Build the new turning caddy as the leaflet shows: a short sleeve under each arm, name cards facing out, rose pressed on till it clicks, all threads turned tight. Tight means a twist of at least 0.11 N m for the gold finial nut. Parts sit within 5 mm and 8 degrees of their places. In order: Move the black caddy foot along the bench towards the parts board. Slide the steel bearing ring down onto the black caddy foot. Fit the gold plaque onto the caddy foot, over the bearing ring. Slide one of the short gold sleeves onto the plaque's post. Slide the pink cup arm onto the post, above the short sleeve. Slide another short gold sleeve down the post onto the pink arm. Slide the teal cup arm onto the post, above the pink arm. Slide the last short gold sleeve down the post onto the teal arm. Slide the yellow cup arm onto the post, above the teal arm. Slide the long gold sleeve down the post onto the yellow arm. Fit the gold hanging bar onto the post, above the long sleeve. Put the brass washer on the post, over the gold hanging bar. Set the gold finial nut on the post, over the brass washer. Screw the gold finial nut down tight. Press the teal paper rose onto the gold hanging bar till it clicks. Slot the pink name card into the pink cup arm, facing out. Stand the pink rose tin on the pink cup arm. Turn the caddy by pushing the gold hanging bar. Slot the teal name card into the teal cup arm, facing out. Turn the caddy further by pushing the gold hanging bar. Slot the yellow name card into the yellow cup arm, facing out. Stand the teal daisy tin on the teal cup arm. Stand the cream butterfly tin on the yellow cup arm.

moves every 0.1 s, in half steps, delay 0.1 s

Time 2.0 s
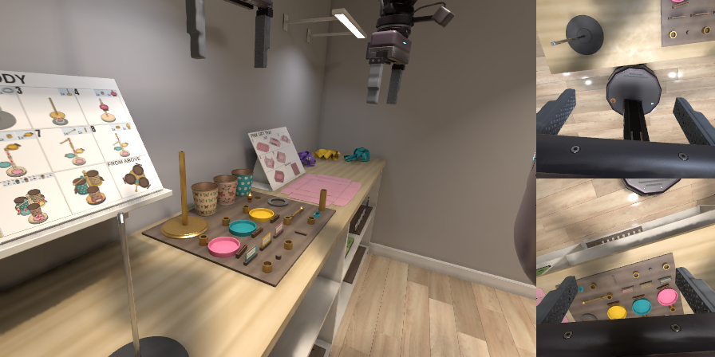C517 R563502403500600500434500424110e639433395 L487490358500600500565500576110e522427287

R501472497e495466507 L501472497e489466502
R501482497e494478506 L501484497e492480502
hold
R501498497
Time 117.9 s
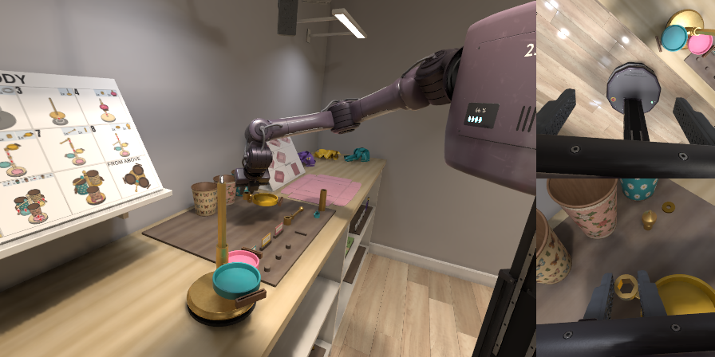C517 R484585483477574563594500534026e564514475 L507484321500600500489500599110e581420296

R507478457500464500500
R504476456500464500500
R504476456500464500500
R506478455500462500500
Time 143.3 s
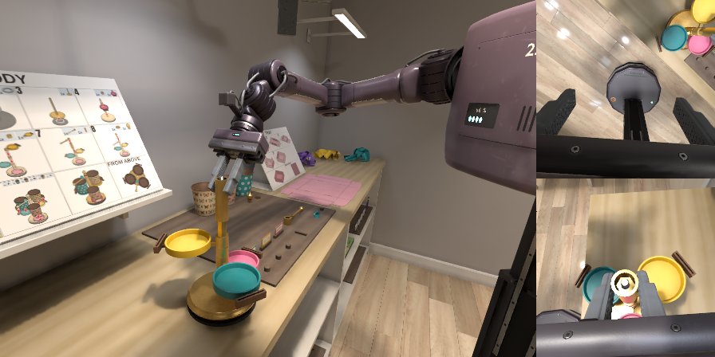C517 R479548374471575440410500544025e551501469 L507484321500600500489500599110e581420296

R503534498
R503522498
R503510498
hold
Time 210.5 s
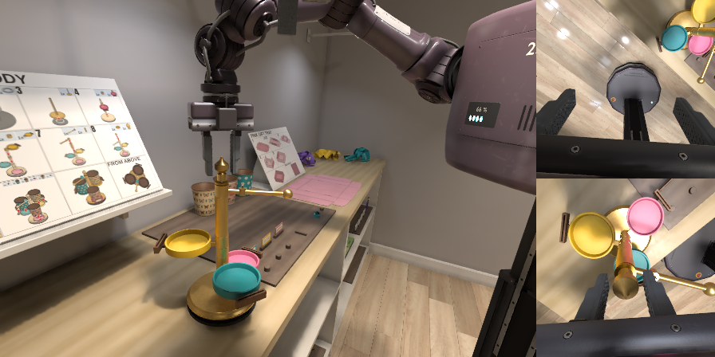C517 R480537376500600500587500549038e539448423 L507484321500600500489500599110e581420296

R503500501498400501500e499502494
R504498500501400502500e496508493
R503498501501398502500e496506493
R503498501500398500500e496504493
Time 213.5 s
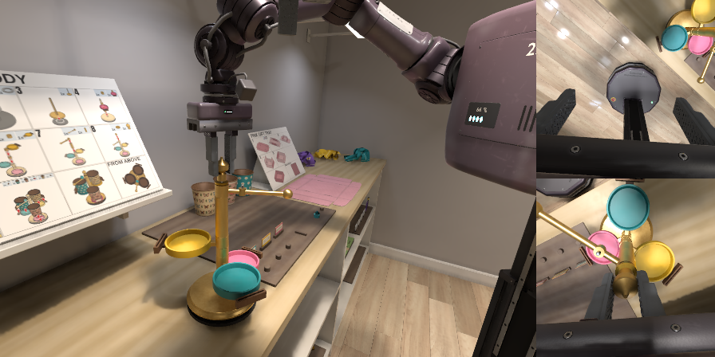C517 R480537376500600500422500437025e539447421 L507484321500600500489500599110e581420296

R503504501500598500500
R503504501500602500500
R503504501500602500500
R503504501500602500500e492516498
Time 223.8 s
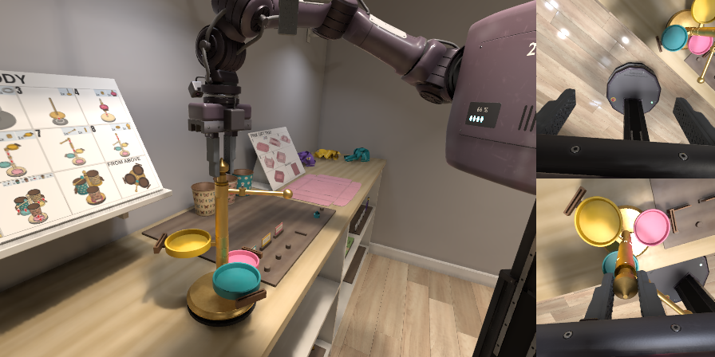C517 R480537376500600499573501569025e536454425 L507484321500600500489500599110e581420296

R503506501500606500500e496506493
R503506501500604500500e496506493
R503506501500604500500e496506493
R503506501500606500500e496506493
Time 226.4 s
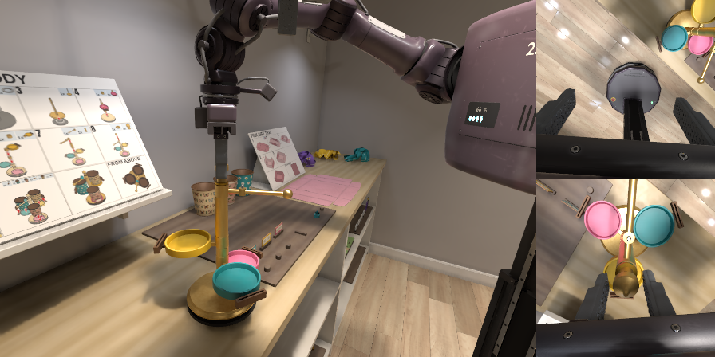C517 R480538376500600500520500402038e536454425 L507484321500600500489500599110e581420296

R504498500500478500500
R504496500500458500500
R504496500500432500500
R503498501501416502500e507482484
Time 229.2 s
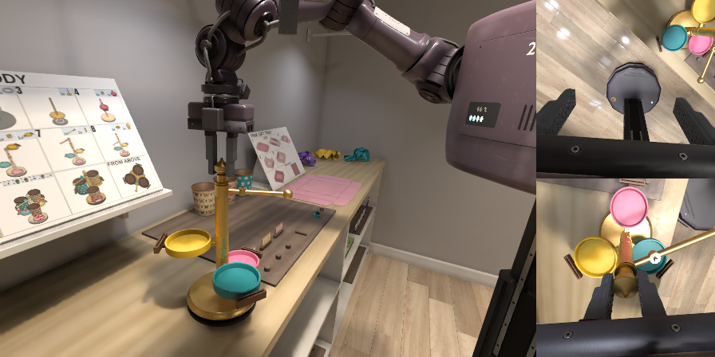C517 R480537376500600500597500474025e538449423 L507484321500600500489500599110e581420296

hold
hold
hold
R504498500500516500500
R504498500500534500500
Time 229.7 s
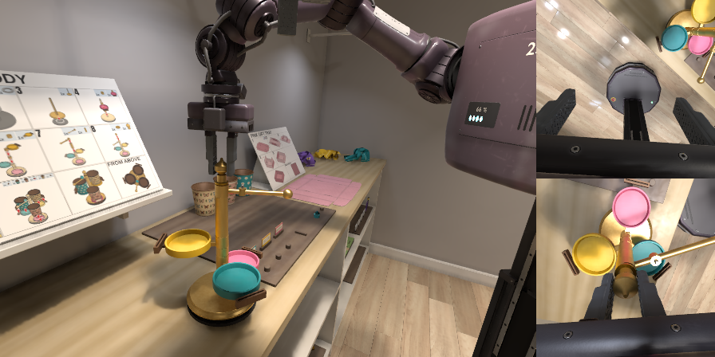C517 R480537376500600499598500481025e538449423 L507484321500600500489500599110e581420296

R503498501500544500500
R503498501500484500500
hold
hold
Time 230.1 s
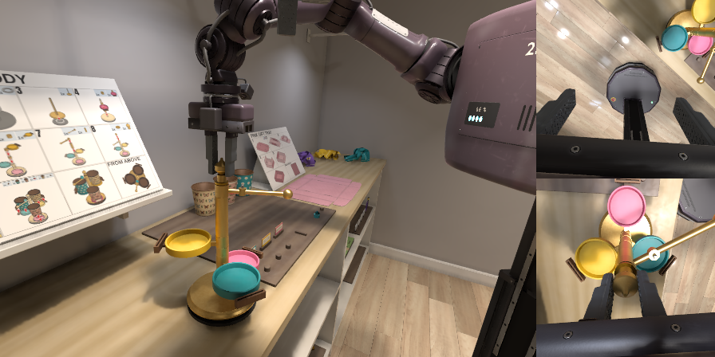C517 R480537376500600499596500472026e538450424 L507484321500600500489500599110e581420296

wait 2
R503502501500500500500
R503504501500502500500
R503504501500504500500
R503504501500506500500
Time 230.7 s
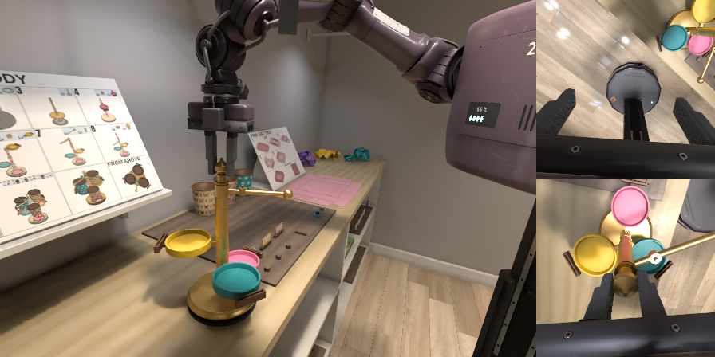C517 R480537376500600499597500476025e538450424 L507484321500600500489500599110e581420296

R503504501500508500500
R503504501500508500500
R503504501500508500500
R503504501500508500500
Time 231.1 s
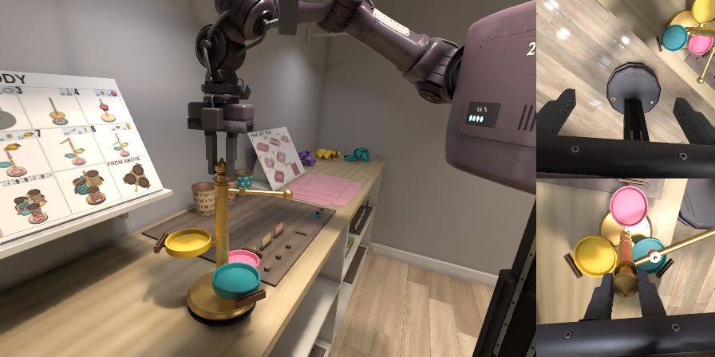C517 R480537376500600499596500471025e538450424 L507484321500600500489500599110e581420296

hold
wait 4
R503498501500500500500
hold
hold
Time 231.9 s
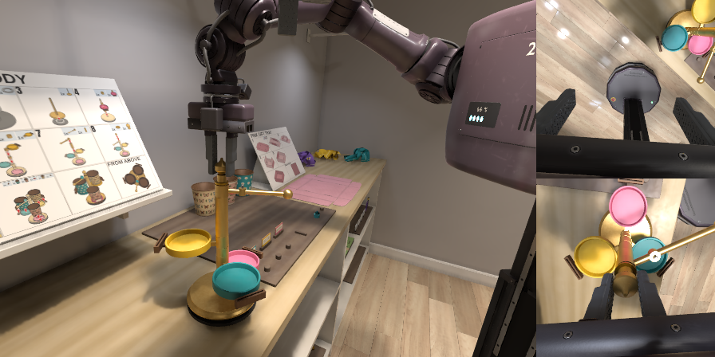C517 R480537376500600499595500469025e538450424 L507484321500600500489500599110e581420296

hold
R503498501500500500513
hold
hold
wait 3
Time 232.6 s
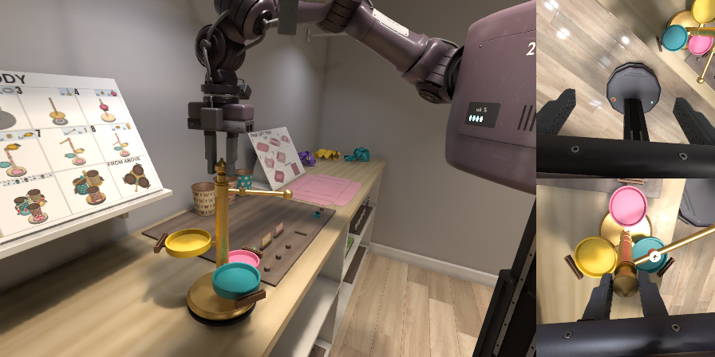C517 R480537376500600499595500469035e538450424 L507484321500600500489500599110e581420296

R504496500
R504490500500502500500
R505474501
R505446501
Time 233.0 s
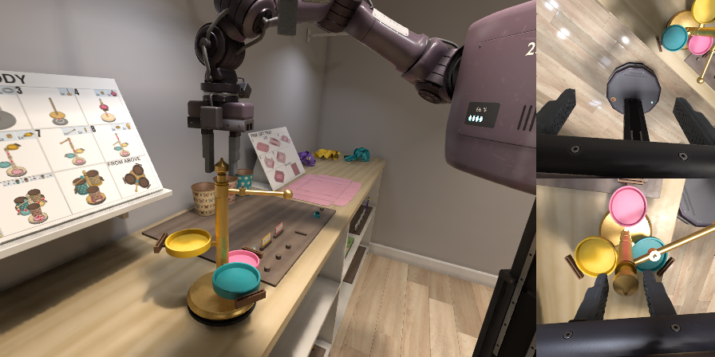C517 R480536376500600499595500469038e538450424 L507484321500600500489500599110e581420296

R509428507500502500500
R516428519
R525442534500504500500e529460518
R535472551500506500500e531466542
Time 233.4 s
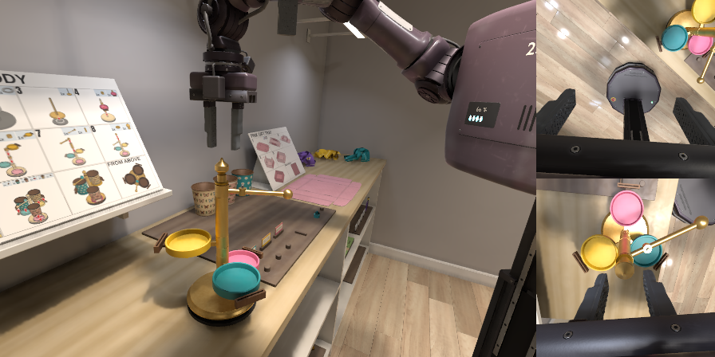C517 R481523378500600499595500468038e542444425 L507484321500600500489500599110e581420296

R543504565500508500500e524490565
R548534574500508500500e516510579
R550550577502508499500e516520583
R552556576502508499500e515530581
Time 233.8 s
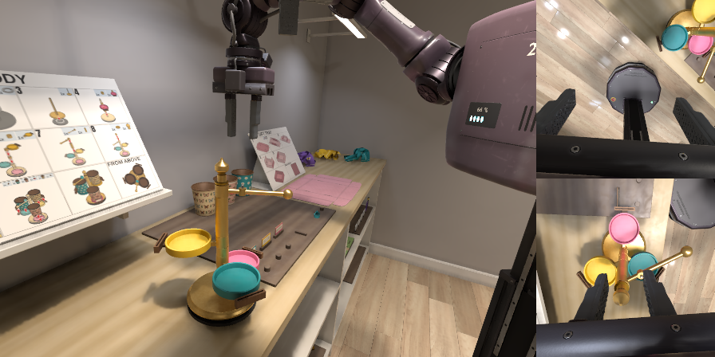C517 R490523392499600499593501462038e548440440 L507484321500600500489500599110e581420296

R551558575500508500500
R552556574500508500500
R551556572502508499500
R550556573502508499500
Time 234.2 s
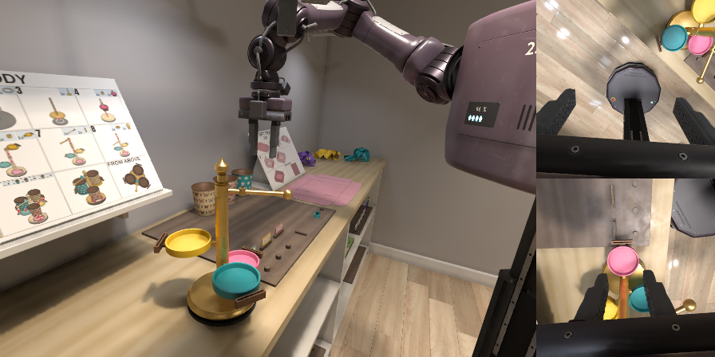C517 R501536409499600499590500457038e554447459 L507484321500600500489500599110e581420296

R550556573500508500500
R551556575500510500500
R551556575500510500500e544562560
R551556572502508499500e549572560
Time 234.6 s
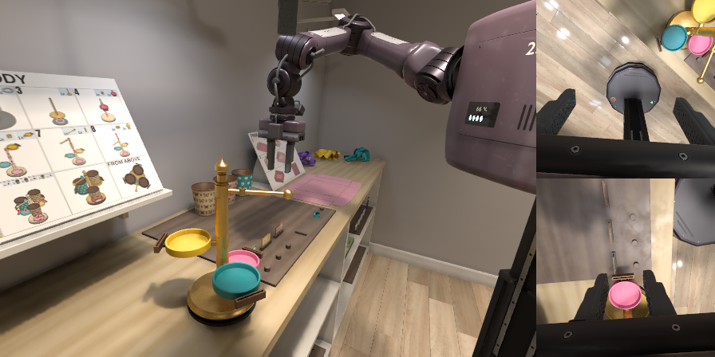C517 R511549426499600499587500451038e563457475 L507484321500600500489500599110e581420296

R551556572502508499500e555582554
R550554573502508499500e566580549
R552556574500508500500e573578538
R551556572501508502500e575570530
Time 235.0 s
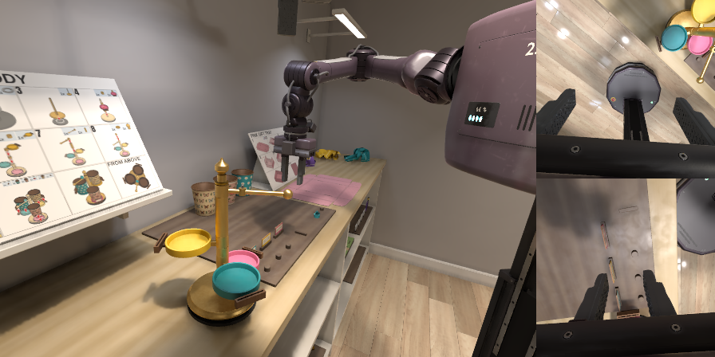C517 R522562442500600499584500445038e577475488 L507484321500600500489500599110e581420296

R551556572503508501500e576560518
R550556573502508499500e572540511 Le496502505
R551556575502510499500e567520507
R554558580503510501500e565504504
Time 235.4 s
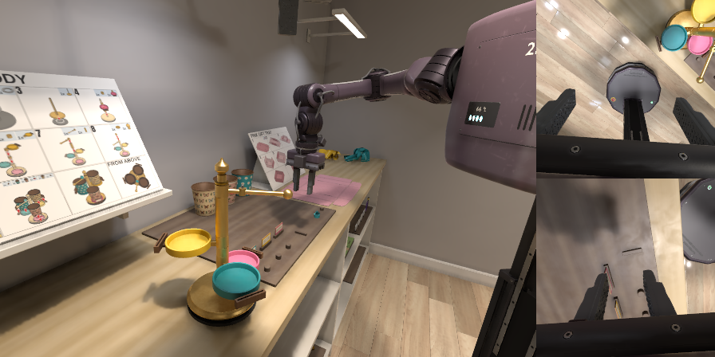C517 R533575458500600499580500440038e595489493 L507484321500600500489500599110e581420296

R552556576501508502500e558494501
R551554575500508500500
R548552569500508500500
R543548561501508502500
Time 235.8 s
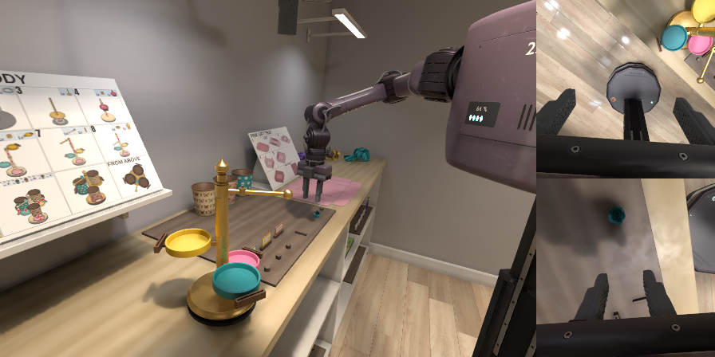C517 R544588476500600500576500435038e610489493 L507484321500600500489500599110e581420296

R534538547503506501500
R524522530502504499500
R514510515500502500500
R506504506
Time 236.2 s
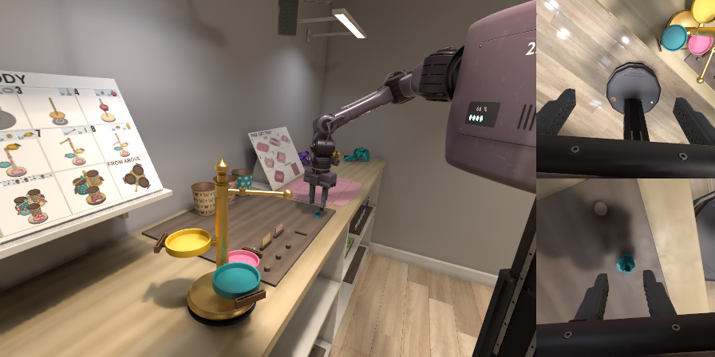C517 R551597487500600500573500431038e614489492 L507484321500600500489500599110e581420296

hold
hold
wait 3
R500496496
hold
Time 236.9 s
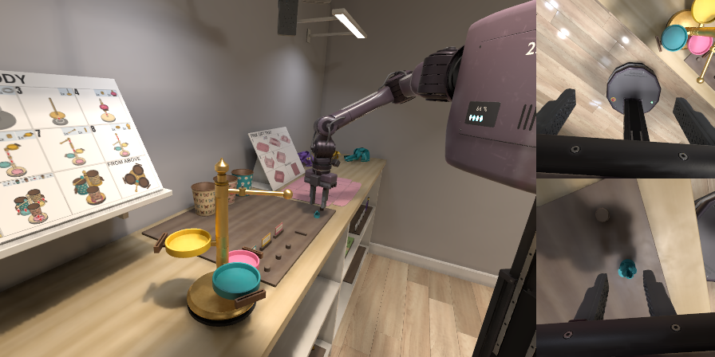C517 R552598488500600500573500431038e615489492 L507484321500600500489500599110e581420296

hold
hold
R503508498
R502520496
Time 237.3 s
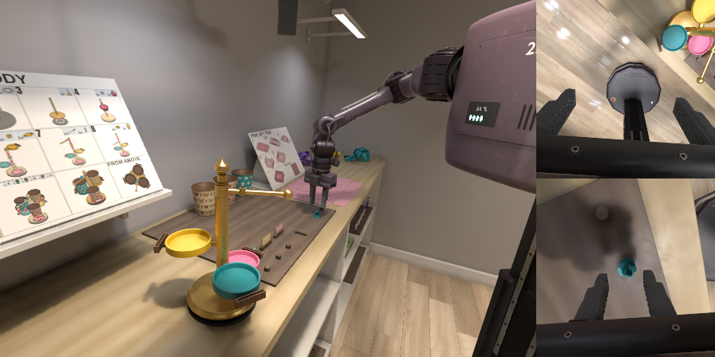C517 R551598488500600500573500431038e615489492 L507484321500600500489500599110e581420296

R504532495
R502540496
R501534497
R502524496
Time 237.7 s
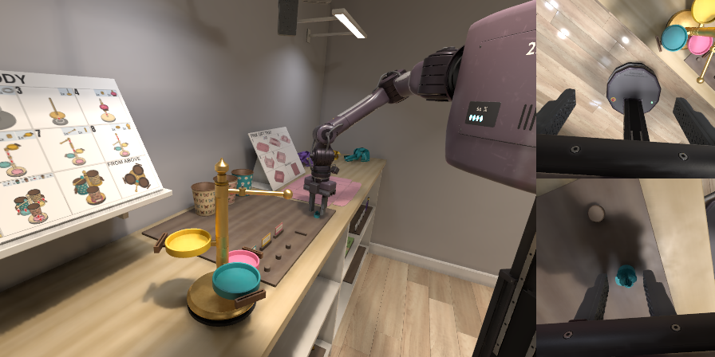C517 R551606488500600500573500431038e610488493 L507484321500600500489500599110e581420296

R503512498
hold
hold
hold
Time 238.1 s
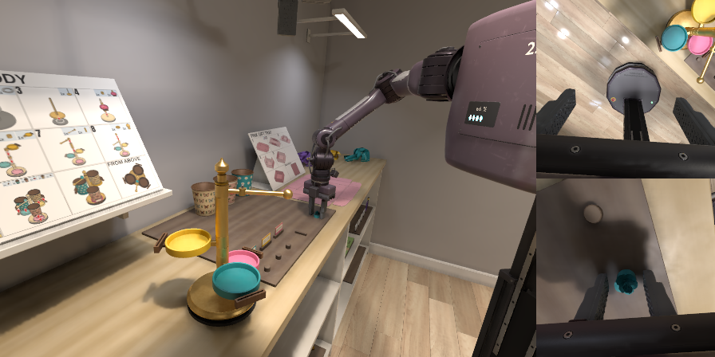C517 R551608488500600500573500431038e607488493 L507484321500600500489500599110e581420296

R502498499500502500495
hold
hold
hold
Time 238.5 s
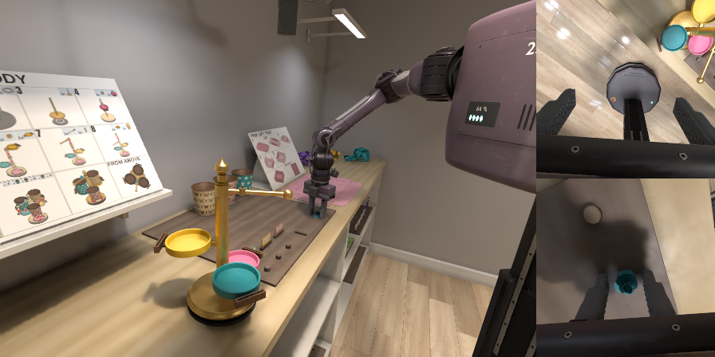C517 R551608488500600500572500431038e607488493 L507484321500600500489500599110e581420296

R502496496501498502495
hold
R502498499500500500495
hold
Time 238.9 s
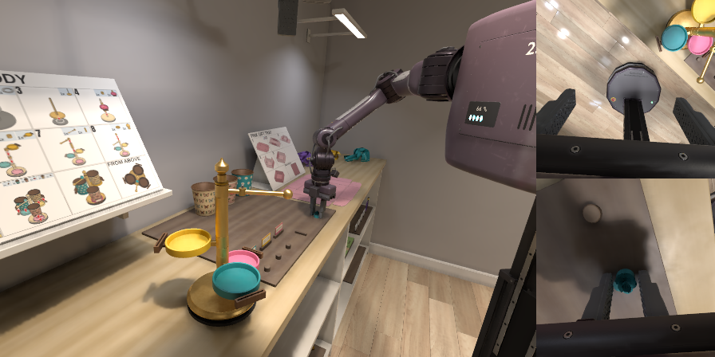C517 R551608487500600500573501431024e607488493 L507484321500600500489500599110e581420296

R502498499500500500495
hold
R502498499500500500495
R502488499
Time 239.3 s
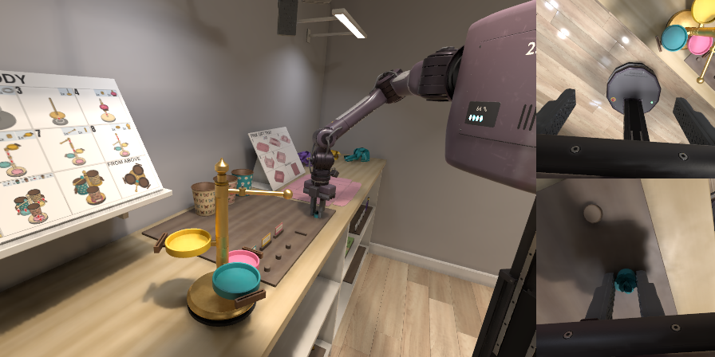C517 R551608487500600500572500431023e607488493 L507484321500600500489500599110e581420296

R502474496
R501454495
R496436489500502500500
R485432470
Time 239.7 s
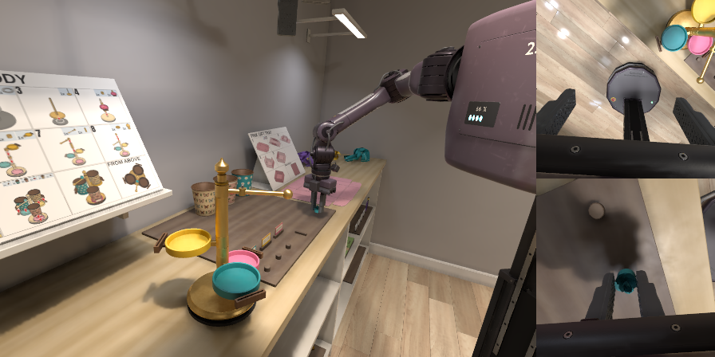C517 R551600487500600500572500431023e611488493 L507484321500600500489500599110e581420296

R471438450500504500500
R459442434
R451446424500504500500
R452448422499506498500
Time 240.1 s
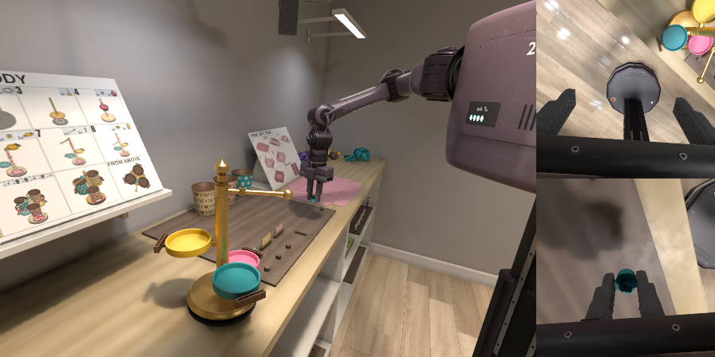C517 R545588477499600500571501429023e610488493 L507484321500600500489500599110e581420296

R455446422499506498500
R453444423500506500500
R453446423500506500500
R452446422500504500500
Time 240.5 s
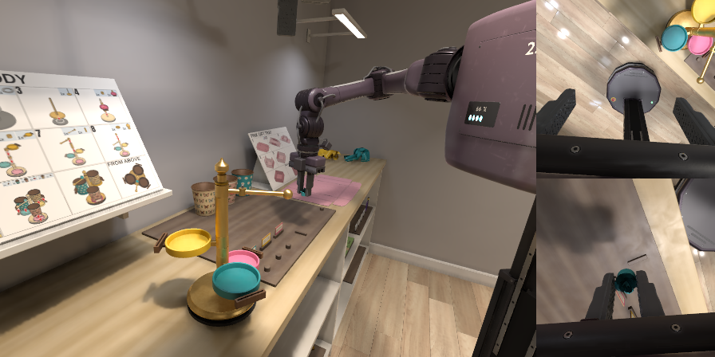C517 R532575458500600500567500426023e596487493 L507484321500600500489500599110e581420296

R453446423500504500500
R453448423500506500500e415472473 Le495502507
R453446423500506500500e415456466
R453444423500506500500e418450460
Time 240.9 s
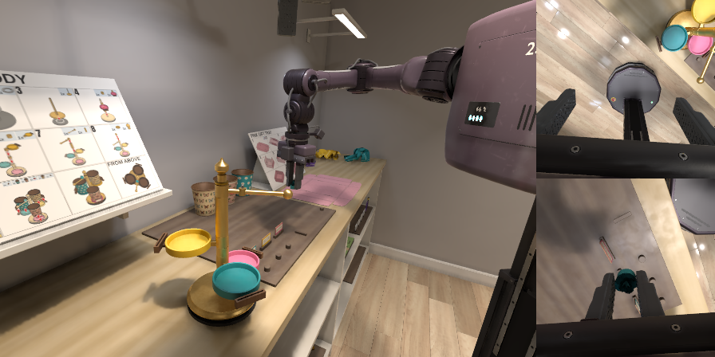C517 R522565443500600500564500423023e578483489 L507484321500600500489500599110e581420296

R455446422e422442450
R454448421498504501500e429432442
R455446422498506501500e437424432
R455446422500506500500e445424426
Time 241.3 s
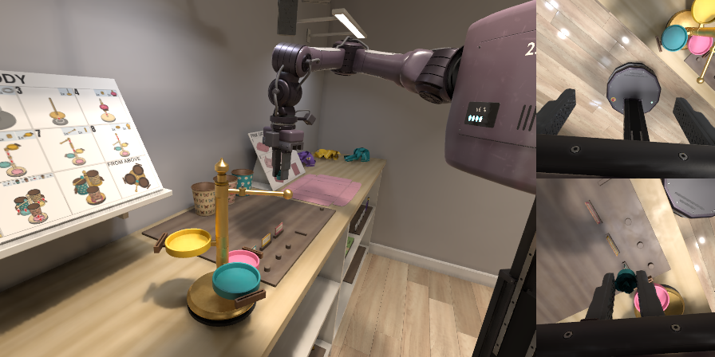C517 R510552424500600500561500421023e561470478 L507484321500600500489500599110e581420296

R453446423500506500500e451430420
R452452422500504500500e453444416
R451460417498504501500e455464415
R451472413
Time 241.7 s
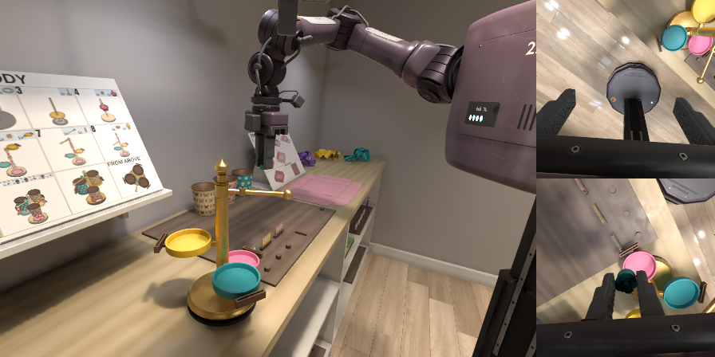C517 R499541407500600501557500418023e550454461 L507484321500600500489500599110e581420296

R452482414501502502500
R458494420
R467502431
R478502455498500501500
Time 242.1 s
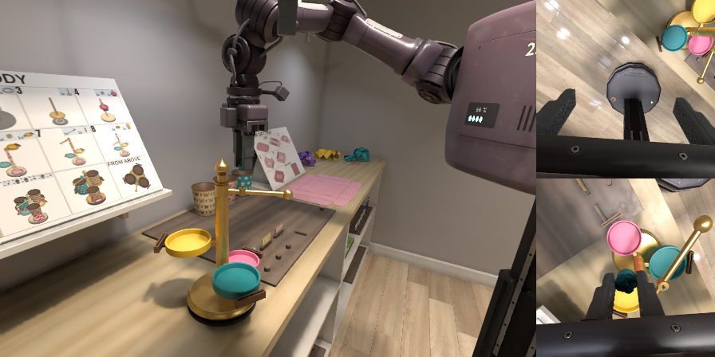C517 R488538389500600501556501417023e541452442 L507484321500600500489500599110e581420296

R489502474
R497500490
hold
hold
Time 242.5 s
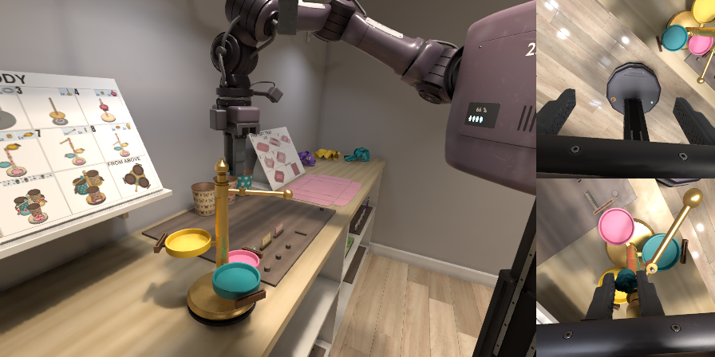C517 R485538384500600500556500417023e538453435 L507484321500600500489500599110e581420296

hold
hold
hold
hold
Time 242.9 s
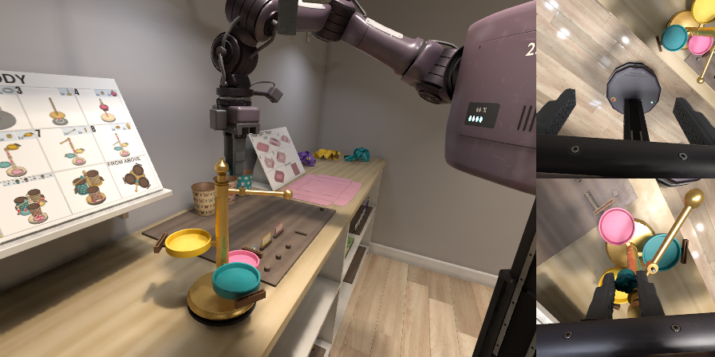C517 R485538384500600500556500417023e538453435 L507484321500600500489500599110e581420296

hold
R504500502
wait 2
R504498500
hold
R506498494
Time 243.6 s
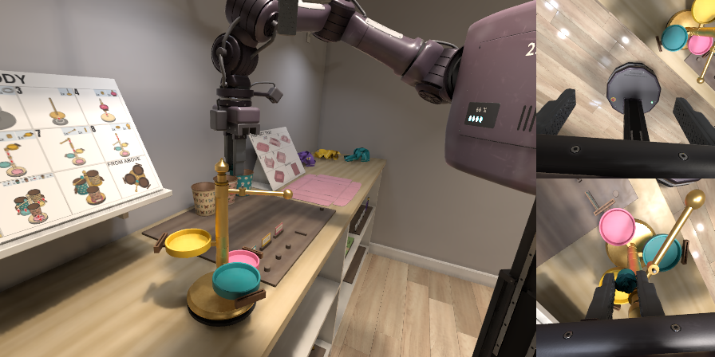C517 R485539384500600500556500417023e538453435 L507484321500600500489500599110e581420296

R512500486
R518500475
R524500465e499492478
R523506468e500488477
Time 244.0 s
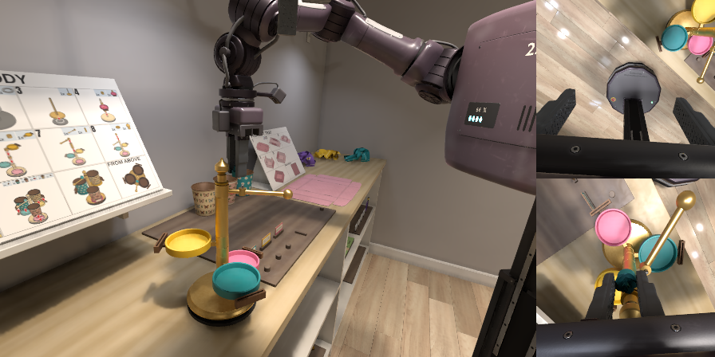C517 R487539381500600500556500417023e538453434 L507484321500600500489500599110e581420296

R515512482e499494482
R508510493e498500489
R503504501
hold
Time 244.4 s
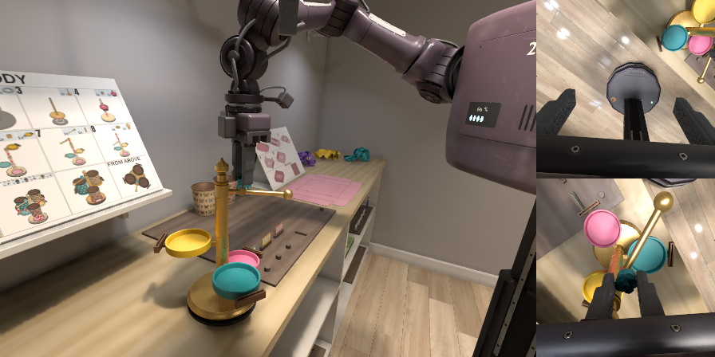C517 R490541376500600501556501417024e538451431 L507484321500600500489500599110e581420296

hold
hold
hold
R503502498
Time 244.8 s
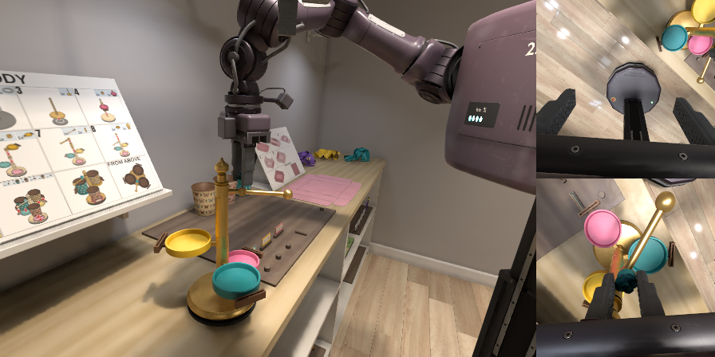C517 R490541377500600500556500417024e538451431 L507484321500600500489500599110e581420296

R502506499
R502508499
R502508499
R502508499
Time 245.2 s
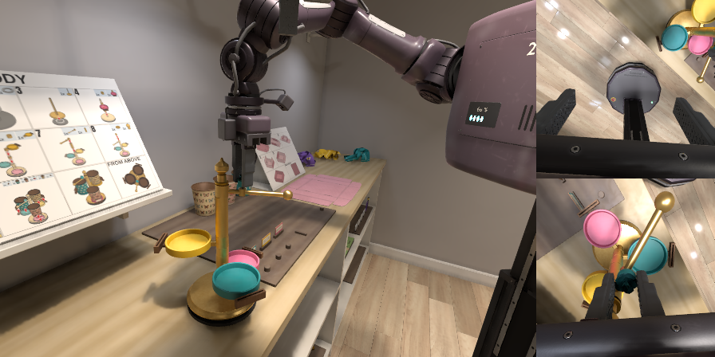C517 R490542376500600500556500417024e538452431 L507484321500600500489500599110e581420296

hold
hold
hold
hold
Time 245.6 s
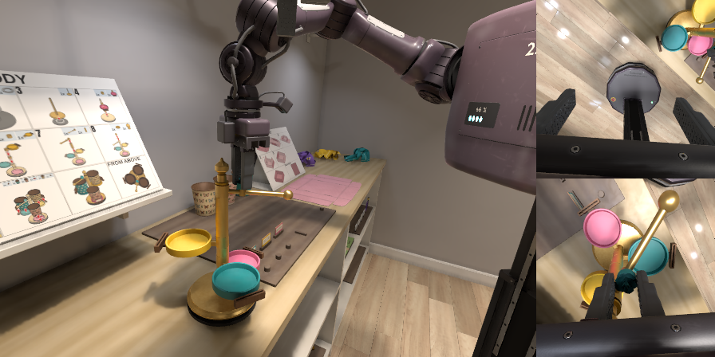C517 R490543376500600501556500417024e537452431 L507484321500600500489500599110e581420296

R504500500
R504504500
hold
R503506501
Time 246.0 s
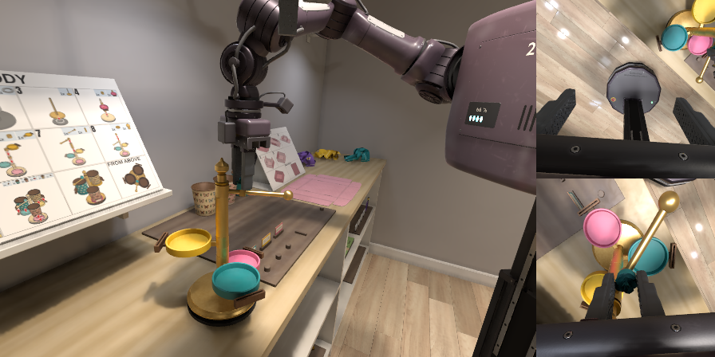C517 R490543376500600500556501417024e537452431 L507484321500600500489500599110e581420296

R503508501
R504508500
hold
hold
hold
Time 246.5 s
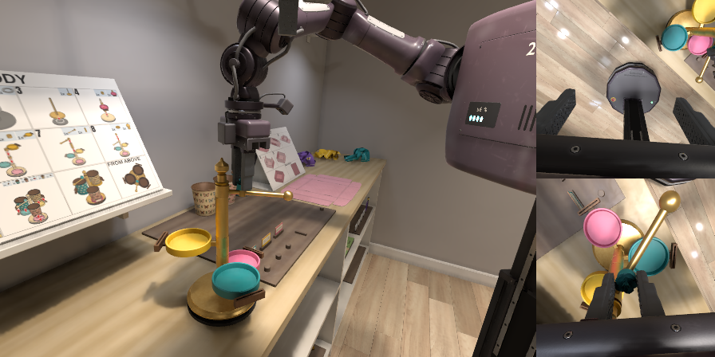C517 R490544377499600500556501417024e537453431 L507484321500600500489500599110e581420296

R504502500
R504498500
hold
hold
hold
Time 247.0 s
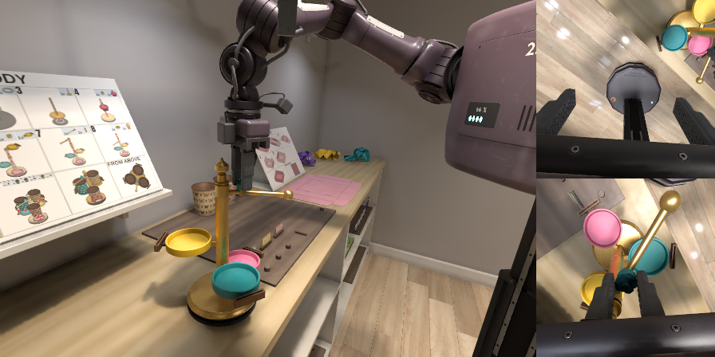C517 R490543377500600501556501417024e537453431 L507484321500600500489500599110e581420296

R504498500500500500514
hold
hold
hold
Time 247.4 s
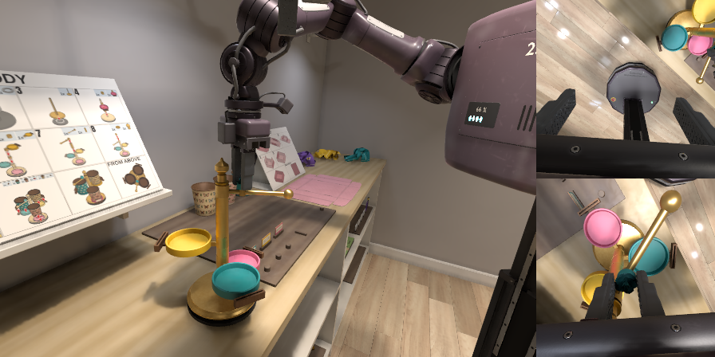C517 R490543377499600501556501417024e537453431 L507484321500600500489500599110e581420296

hold
hold
R502494499
R502482499
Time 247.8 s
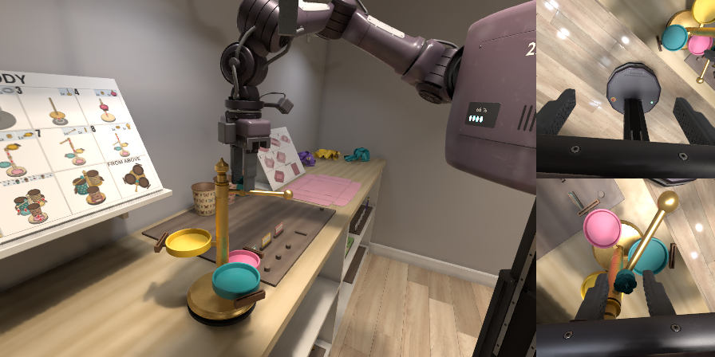C517 R490543377500600501556501417038e537453431 L507484321500600500489500599110e581420296

R504466502
R506450506
R514456515500496500500
R526482529500494500500e515486526
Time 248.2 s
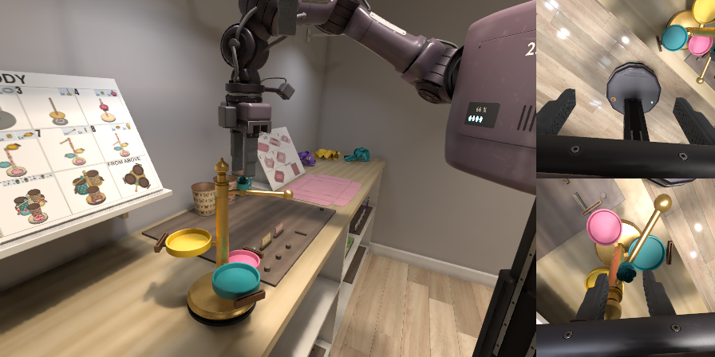C517 R491535377499600500556501417038e539450432 L507484321500600500489500599110e581420296

R536510546500492500500e516496546
R546530563500490500500e517508564
R552544574500488500500
R555552579500486500500
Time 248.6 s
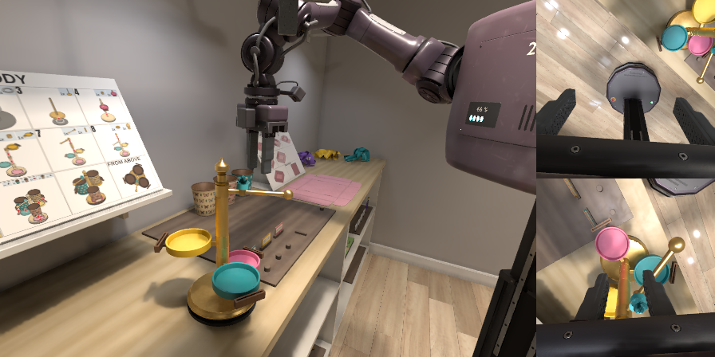C517 R499539389499600500562501422038e543448443 L507484321500600500489500599110e581420296

R554554577500484500500
R550558577500484500500
R543562577500484500500
R535566575502482499500e525552559
